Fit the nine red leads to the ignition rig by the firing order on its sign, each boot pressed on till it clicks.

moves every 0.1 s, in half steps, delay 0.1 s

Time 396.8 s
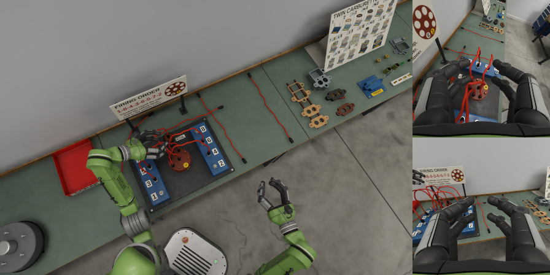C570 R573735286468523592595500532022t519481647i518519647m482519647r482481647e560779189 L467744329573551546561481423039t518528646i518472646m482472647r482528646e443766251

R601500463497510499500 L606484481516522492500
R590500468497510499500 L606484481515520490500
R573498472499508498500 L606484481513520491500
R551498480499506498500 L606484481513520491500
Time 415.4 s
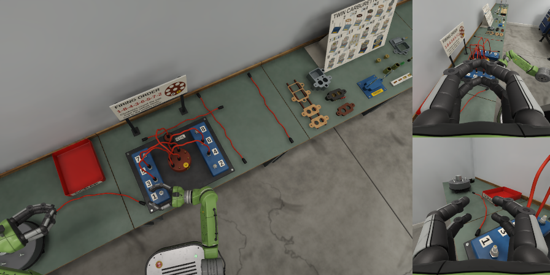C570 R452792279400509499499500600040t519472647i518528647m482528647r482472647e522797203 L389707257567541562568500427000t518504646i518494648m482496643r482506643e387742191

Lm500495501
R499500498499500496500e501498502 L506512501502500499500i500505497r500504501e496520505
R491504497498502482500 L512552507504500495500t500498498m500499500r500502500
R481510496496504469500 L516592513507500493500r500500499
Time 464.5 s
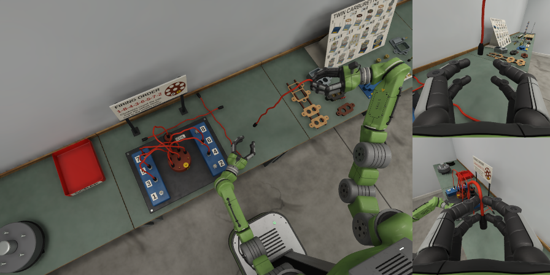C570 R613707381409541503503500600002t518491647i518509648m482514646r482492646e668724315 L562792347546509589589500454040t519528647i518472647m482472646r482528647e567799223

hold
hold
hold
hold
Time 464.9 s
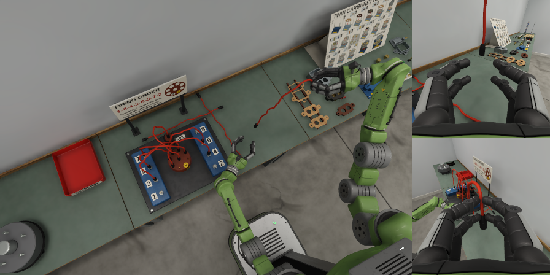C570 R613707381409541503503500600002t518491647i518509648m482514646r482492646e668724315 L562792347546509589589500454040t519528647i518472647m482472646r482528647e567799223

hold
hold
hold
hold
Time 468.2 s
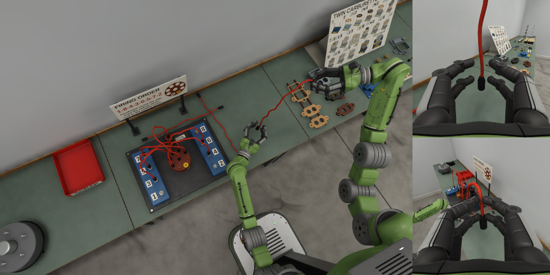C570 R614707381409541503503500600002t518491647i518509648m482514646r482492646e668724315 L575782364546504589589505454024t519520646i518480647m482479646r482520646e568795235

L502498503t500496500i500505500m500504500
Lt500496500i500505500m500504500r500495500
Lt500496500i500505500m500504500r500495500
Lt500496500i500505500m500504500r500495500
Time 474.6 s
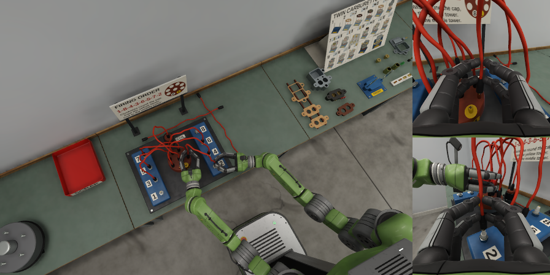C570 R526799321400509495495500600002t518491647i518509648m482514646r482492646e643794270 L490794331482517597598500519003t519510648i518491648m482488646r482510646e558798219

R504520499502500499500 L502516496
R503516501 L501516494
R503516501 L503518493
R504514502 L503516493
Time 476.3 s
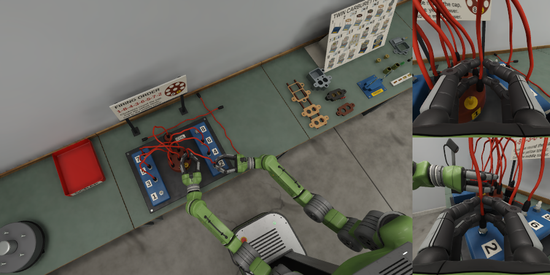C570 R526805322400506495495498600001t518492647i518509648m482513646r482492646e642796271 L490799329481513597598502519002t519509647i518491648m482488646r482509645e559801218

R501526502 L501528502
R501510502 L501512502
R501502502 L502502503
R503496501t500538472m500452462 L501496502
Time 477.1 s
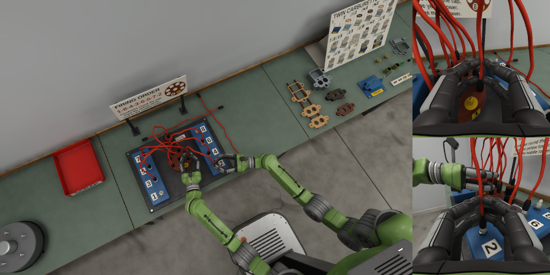C570 R526804322401509495495500600001t518492647i518509648m482513646r482492646e643796270 L490799329482517597598500518002t519509647i518491648m482488646r482509645e559800218

hold
Rt500534475i500452460m500456467r500544464 Lt500465476i500549459m500545466r500457466
R504496499t500518488i500471481m500472484r500526483 Lt500481488i500530480m500528484r500474484
R504498499t500497498i500499496m500497498r500500498 L504498499t500502497i500502495m500503497r500500498
Rt500490500i500510500m500506501r500489501 Lt500509500i500490499m500493501r500510501
R506500498t500489501i500512500m500507501r500488501 L504498495t500510500i500488499m500493500r500511501
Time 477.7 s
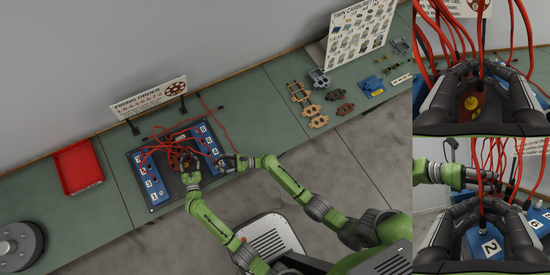C570 R526804322401509495495500600003t518490646i518509647m482513646r482491646e643796270 L490799329482517597598500518003t519510646i518491647m482487646r482509646e559800218

R509500499t500490501i500513501m500508501r500489500 L505498489t500510502i500488501m500493501r500511502
R516502499t500497500i500507500m500504500r500495500 L506500481t500503501m500496501r500505501
R522500500i500501500m500501500r500500499 L505498472i500499500m500499500r500501500
R532494500i500498500m500499500r500502500 L509490460i500502500m500501500r500499500
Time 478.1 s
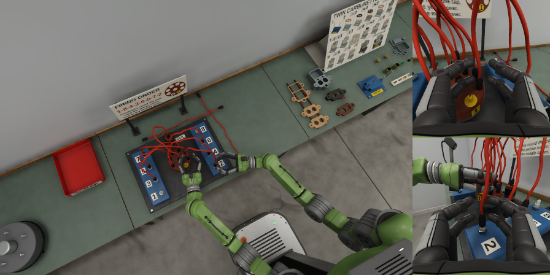C570 R528804322401509495495500600026t518480647i518521646m482520647r482479646e644796269 L491798327482517597598500518025t519520647i518479646m482480647r482520647e560800217

R542486501 L512480451
R552482501 L515468444500502500500r500499500
R556476501 L521460445500504500500
R554476502 L528446456500508500500
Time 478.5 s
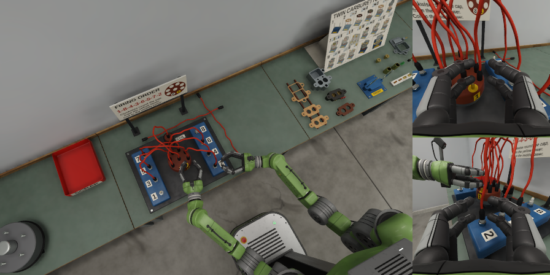C570 R537802322401509495495500600023t518480646i518520646m482519647r482481646e649796266 L493794317482517597598500518023t519519647i518481646m482481647r482520647e565800211

R546478503 L536434471497512499500
R532482500 L543422488496516501500
R520488501 L547414502496520501500
R512494499 L552410508497522499500
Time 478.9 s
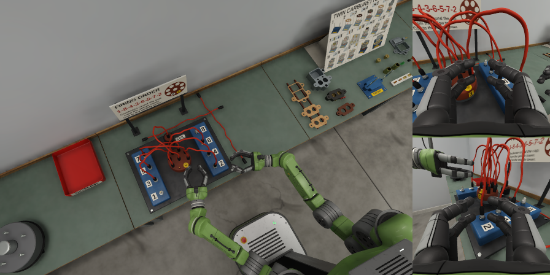C570 R546797323401509495495500600023t518480646i518519646m482519647r482481646e654796263 L500781310490519598599501510022t519519647i518481646m482481647r482519647e567797209

R504496499 L553408510497524499500
R502498499 L553408510496524501500
L553408510496524501500
L553408510496524501500
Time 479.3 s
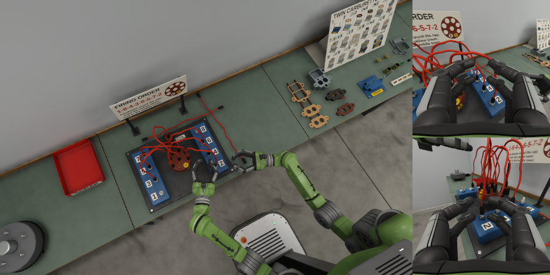C570 R548796323401509495495500600023t518480646i518519646m482519647r482481646e654796263 L512761312506522597600501493022t519519647i518481646m482481647r482519647e561789214

L553410510496522501500
L547422509497520499500
L538436506497516499500
L528452503498512501500
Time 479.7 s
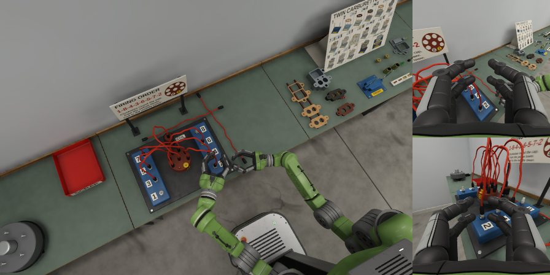C570 R548796323401509495495500600023t518480646i518519646m482519647r482481646e654796263 L523742314522525594597500477022t519519647i518481646m482481647r482519647e554779220

L518470502500508500500
L510484500
hold
Le478520517
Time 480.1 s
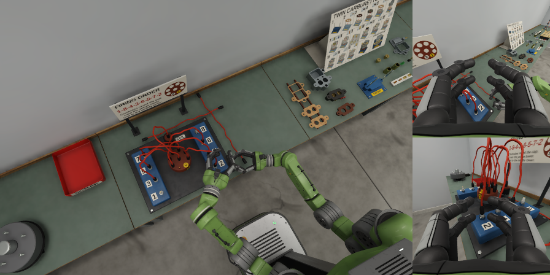C570 R548796323401509495495500600023t518480646i518519646m482519647r482481646e654796263 L528735315528526592596500471022t519519647i518481646m482481647r482519647e552774223

L502498499
hold
hold
hold
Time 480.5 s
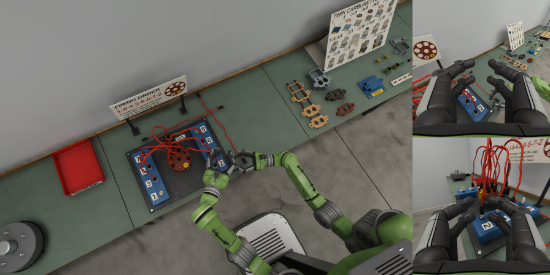C570 R547796323401509495495500600023t518480646i518519646m482519647r482481646e654796263 L528735315528526592596500471022t519519647i518481646m482481647r482519647e551775224

B506498500
B516493500
B527488500
B537483500
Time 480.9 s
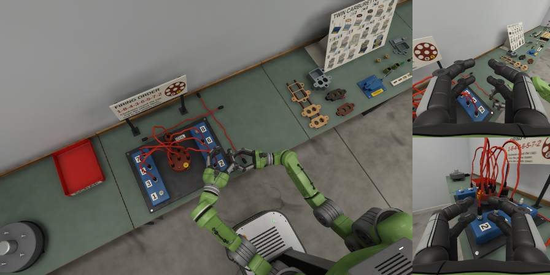C570 R547796326401509495495499600023t518480646i518519646m482519647r482481646e654796266 L527734318528525593596500471022t519519647i518481646m482481647r482519647e550775227

B545480500
R502502506 B549478501
B551477501
B551477500
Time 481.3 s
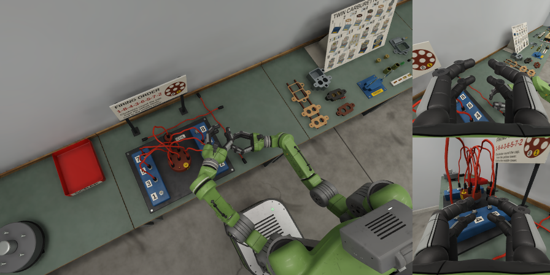C570 R546797350401509495495500600023t518480646i518519646m482519647r482481646e653796287 L526735343528526592596500471022t519519647i518481646m482481647r482519647e549775248

B548479500
B542482500
B535485500
B525489500
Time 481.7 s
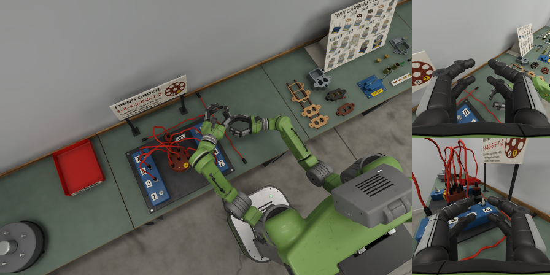C570 R544797372401509495495500600023t518480646i518519646m482519647r482481646e651796310 L524735365528526592596500471022t519519647i518481646m482481647r482519647e547775271

Le489508512 B514493501
hold
hold
hold
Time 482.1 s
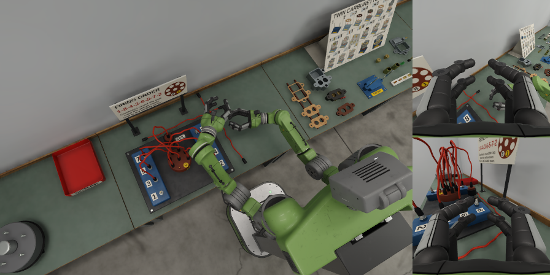C570 R544796378401509495495500600023t518480646i518519646m482519647r482481646e651796318 L524735370528526593596500471022t519519647i518481646m482481647r482519647e547776279

hold
hold
hold
hold
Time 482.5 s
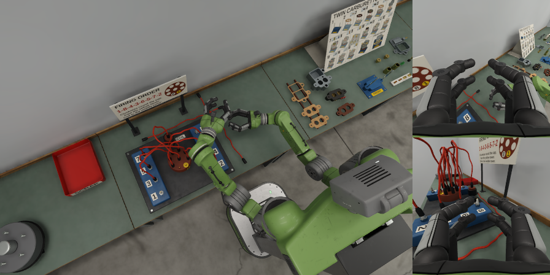C570 R543796377401509495495500600023t518480646i518519646m482519647r482481646e650796318 L523735370528526593596500471022t519519647i518481646m482481647r482519647e546776279

hold
hold
hold
R496510527502500484500t500495500i500505500m500505500r500495500
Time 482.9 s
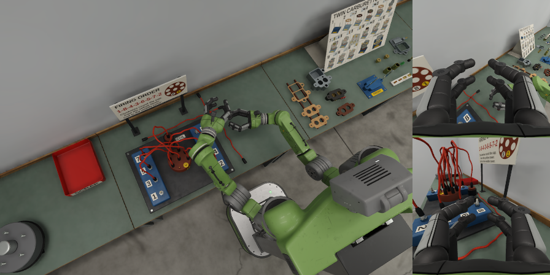C570 R544796377401509495495500600023t518480646i518519646m482519647r482481646e651796318 L524735370528526593596500471022t519519647i518481646m482481647r482519647e546776279

R494520555501500470500t500492500i500509500m500509500r500491500
R493520568502500464500
R493522565501502463500
R494522562501502463500t500498500
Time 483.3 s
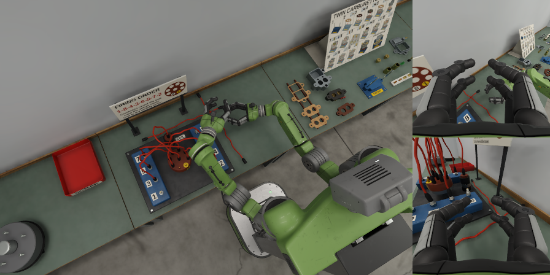C570 R542801389405530495494500600038t518473646i518527646m482527647r482474646e645791327 L524735370528526593596500471022t519519647i518481646m482481647r482519647e546776279

R494522562502502464500
R492522563502502464500
R491524562504500463500
R492530556504500466500
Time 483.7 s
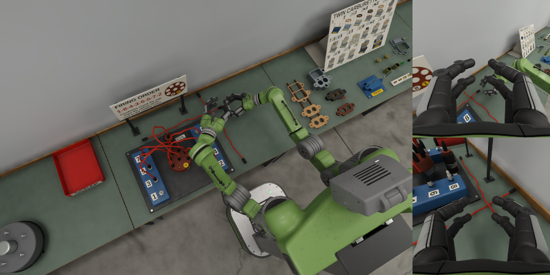C570 R540808403416554495495500600040t518472646i518528646m482528647r482472646e637782340 L524735370528526593596500471022t519519647i518481646m482481647r482519647e546776279

R495536547503502472500
R496540534501502480500
R497540521501502487500
R500534510503502493500
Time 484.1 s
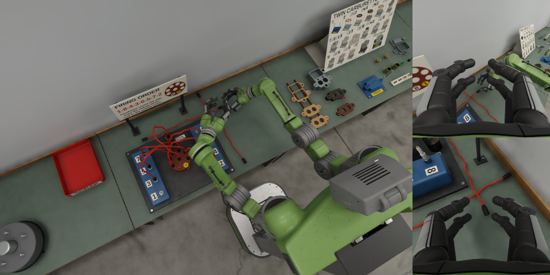C570 R539817413428569496495501600040t518472646i518528646m482528647r482472646e629774351 L524735370528526593596500471022t519519647i518481646m482481647r482519647e546776279

R502526503
R502512499
R503504498
hold
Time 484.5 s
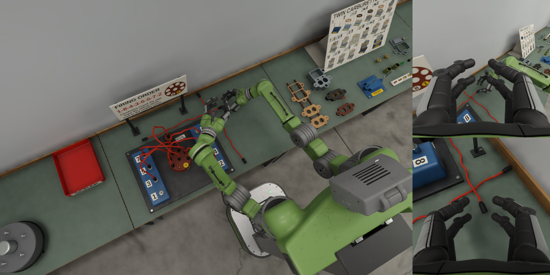C570 R539822414429570497495500600040t518472646i518528646m482528647r482472646e627775352 L524735370528526593596500471022t519519647i518481646m482481647r482519647e546776279

hold
hold
R476508497t500505500i500495500m500495500r500505500
R453520495
R452524494m500495500
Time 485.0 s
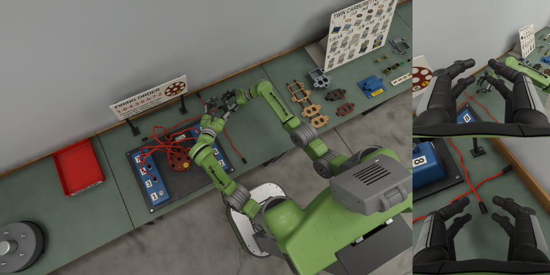C570 R537823414429570497496500600039t518473646i518528646m482528647r482473646e626775353 L524735370528526593596500471022t519519647i518481646m482481647r482519647e546776279

R463522496i500497499m500496499r500503499
R479522497t500509497i500487496m500486496r500513496
R493522497500502500500t500504500i500496500m500496500r500504500
R498520497t500503501i500498501m500497501r500502501
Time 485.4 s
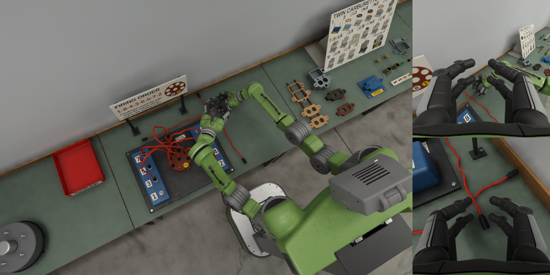C570 R528828413429571497495500600027t518478646i518521645m482520646r482479645e620773355 L523735370528526593596500471022t519519647i518481646m482481647r482519647e546776279

R499512498t500501502i500500502m500499502r500500502
R502508499t500503501i500497501m500502501r500503501
R502504499t500505500
Rt500506500i500496500r500504500
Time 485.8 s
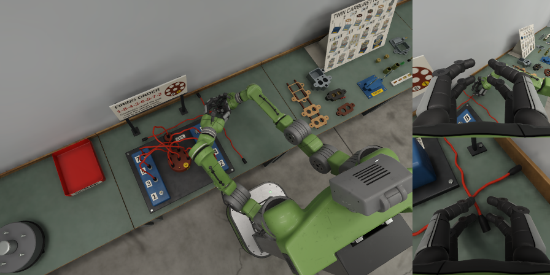C570 R528832413429571497496500600019t518483647i518517646m482516647r482483646e620774355 L524735370528526593596500471022t519519647i518481646m482481647r482519647e546776279

Rt500506500i500495500r500505500
Rt500505500i500495500r500505500
Rt500506500i500495500r500505500
Rt500505500i500495500r500505500
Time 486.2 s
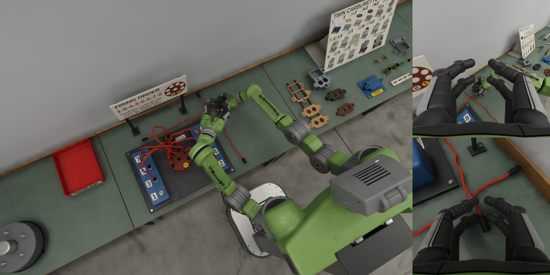C570 R528832413429571497496500600007t518490647i518512647m482518647r482487647e620774355 L524735370528526593596500471022t519519647i518481646m482481647r482519647e546776279

Rt500505500i500495500r500506500
Ri500495500r500506500
Rt500503499i500496499m500495499r500505498
Rt500509495i500487493m500485495r500514493
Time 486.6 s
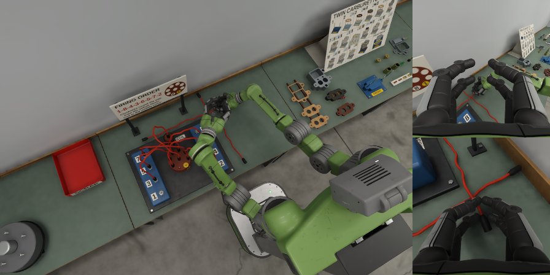C570 R528831413429571497496500600000t518494647i518508647m482519647r482490648e620774355 L524735370528526593596500471022t519519647i518481646m482481647r482519647e546776279

Rt500504498i500495497m500493498r500505497
Rt500508496i500490495m500488496r500511495
Rt500515492i500479489m500478491r500520490
Rt500523486i500469480m500468483r500530481
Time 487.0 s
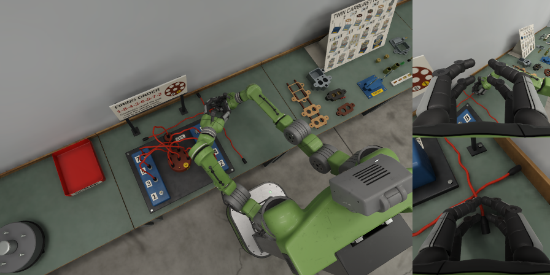C570 R528832414429571497496500600000t518496646i518507646m482516646r482492646e620774355 L524735370528526593596500471022t519519647i518481646m482481647r482519647e546776279

Rt500522487m500469484
Rr500529482
R510496490499500498500
R525488473499502496500
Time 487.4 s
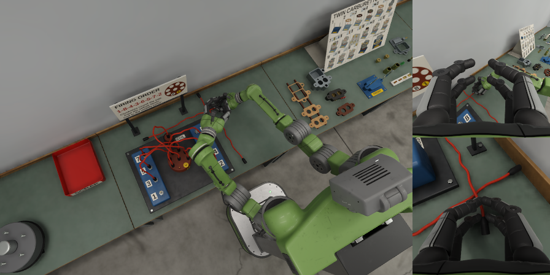C570 R528832413429571497496500600000t518497646i518507646m482515645r482494645e620774355 L524735370528526593596500471022t519519647i518481646m482481647r482519647e546776279

R538482460499504491500
R548482450498508487500
R554488444496512481500
R559496438496514476500
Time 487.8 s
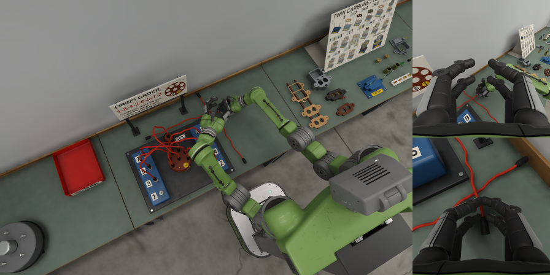C570 R535830406434575499500501600000t518497646i518507646m482514645r482494645e626778346 L524735370528526593596500471022t519519647i518481646m482481647r482519647e546776279

R561498437496516473500
R562500434495516472500
R562498434494516473500
R564500434494516473500
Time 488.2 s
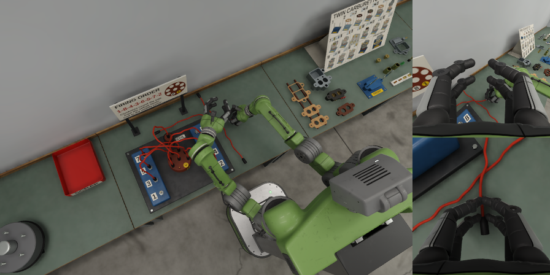C570 R549830392450586504512503599000t518497646i518507646m482514645r482494645e633779333 L524735370528526593596500471022t519519647i518481646m482481647r482519647e546776279

R563500433494516470500
R562500434494516470500
R559502438495516472500
R554504444495514475500
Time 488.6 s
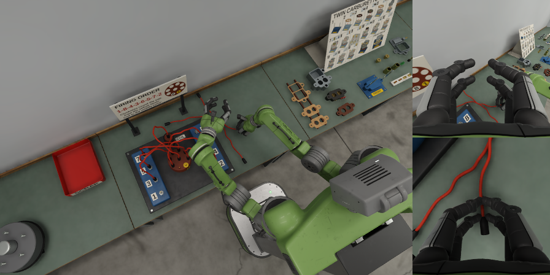C570 R563830378469595506525502597000t518497646i518507646m482514645r482494645e639777322 L524735370528526593596500471022t519519647i518481646m482481647r482519647e546776279

R545506452495512479500
R534506465496508483500
R523508477498506489500
R514506488498502494500
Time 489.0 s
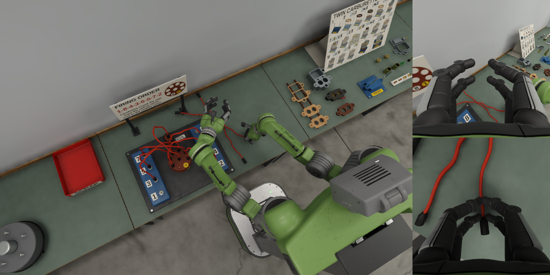C570 R573832367484599505534500594000t518497646i518507646m482514645r482494645e643778317 L524735370528526593596500471022t519519647i518481646m482481647r482519647e546776279

R505504494
hold
R502500499
hold
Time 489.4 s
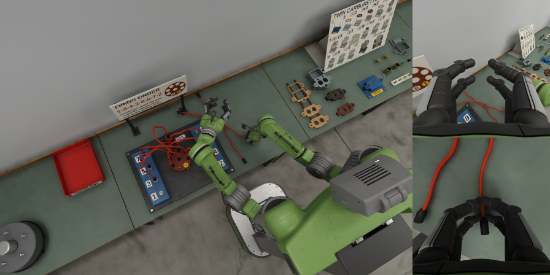C570 R574833366487599505535500594000t518497646i518507646m482514645r482494645e644778316 L524735370528526593596500471022t519519647i518481646m482481647r482519647e546776279

hold
Rt501520488i500470482r500528483
Rt501512492i500479488m500478490r500519489
Rt500493499i500501497m500496498r500498498
Rt500478501i500518501m500511501r500481502
Rt500477501i500522501m500514501r500478501
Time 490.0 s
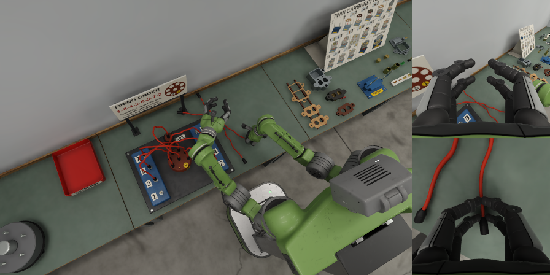C570 R574833366487599505535500594000t518493645i518507644m482514645r482492645e644778316 L524735370528526593596500471022t519519647i518481646m482481647r482519647e546776279

Rm500516501r500478501
Rm500508500r500490500
Rm500503500r500497500
hold
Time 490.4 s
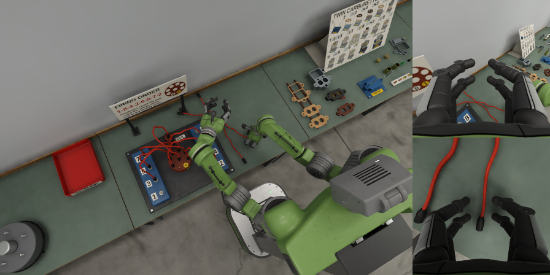C570 R574833366487599505535500594039t518472646i518527646m482529646r482471646e644778316 L524735370528526593596500471022t519519647i518481646m482481647r482519647e546776279

R502496499r500501500
R502494499m500499500
R502486499
R503478498
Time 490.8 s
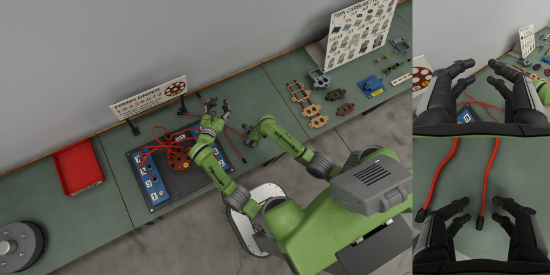C570 R574832366487599505535500594040t518472646i518528646m482528646r482471646e644778316 L524735370528526593596500471022t519519647i518481646m482481647r482519647e546776279

R503466498499500496500
R503460498497502492500
R500460500495500489500
R500466500495500486500
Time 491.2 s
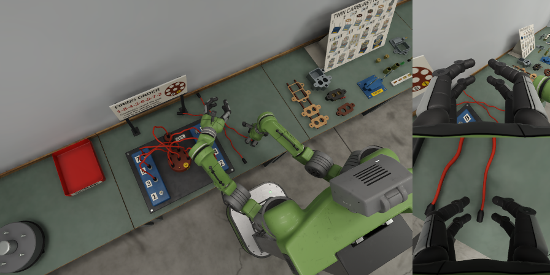C570 R575825366491600504536500593040t518472646i518528646m482528646r482471646e642777317 L524735370528526593596500471022t519519647i518481646m482481647r482519647e546776279

R500474500495500486500
R500484500496500491500
R502492499497500495500
R502496499
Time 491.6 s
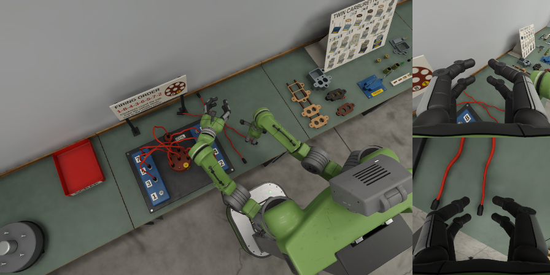C570 R574820366499600500535500594040t518472646i518528646m482528646r482471646e636773321 L523735370528526593596500471022t519519647i518481646m482481647r482519647e546776279

hold
hold
hold
R507524500500512500500t500505500i500496500m500496500r500504500
R510548500502524499500
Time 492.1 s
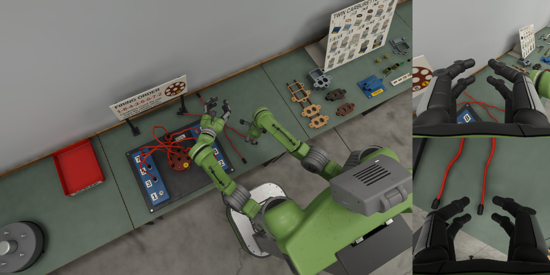C570 R574820366500600500535500593040t518472646i518528646m482528646r482471646e636772321 L524735370528526593596500471022t519519647i518481646m482481647r482519647e546776279

R509552499502524499500i500496500m500496500r500504500
R508546497500518500500t500504500i500496500m500496500r500504500
R506536498500512500500i500496500m500496500r500504500
R503526501t500504500i500496500m500496500r500504500
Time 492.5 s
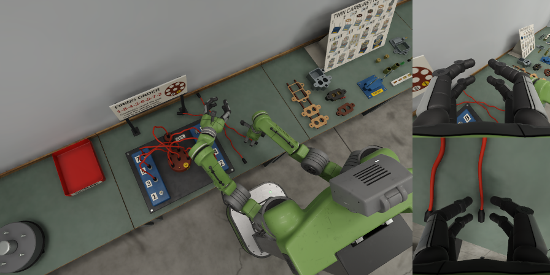C570 R576830366501600500550500586030t518477646i518524646m482524646r482476646e637777320 L524735370528526593596500471022t519519647i518481646m482481647r482519647e546776279

R502516499t500504500i500496500m500496500r500504500
R502508499501500502500t500504500i500496500m500496500r500504500
Rt500504500i500496500m500496500r500504500
Rt500504500i500496500m500496500r500504500
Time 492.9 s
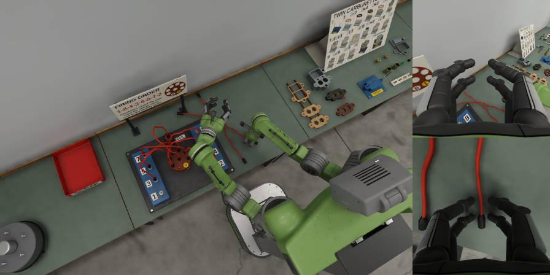C570 R576835366501600500552500585021t518482646i518519646m482519646r482480646e638779320 L524735370528526593596500471022t519519647i518481646m482481647r482519647e546776279

Rt500504500i500496500m500496500r500504500
Rt500504500i500496500m500496500r500504500
Rt500504500i500496500m500496500r500504500
Rt500504500i500496500m500496500r500504500
